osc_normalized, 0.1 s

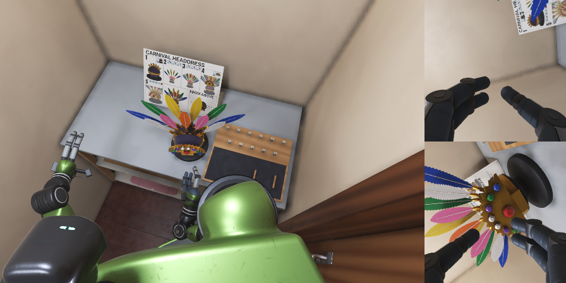R 381 -204 961, 93 -34 -15, 5 53 -85, 40, tips 0 -29 145, 12 28 147, -12 28 147. L 583 137 1202, 84 -53 8, 28 30 -91, 14, tips 0 16 146, 12 -15 147, -12 -15 147. Base. Camera 33 -152 2022, 39 -17 -91, -39 -92 0

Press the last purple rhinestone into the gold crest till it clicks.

done
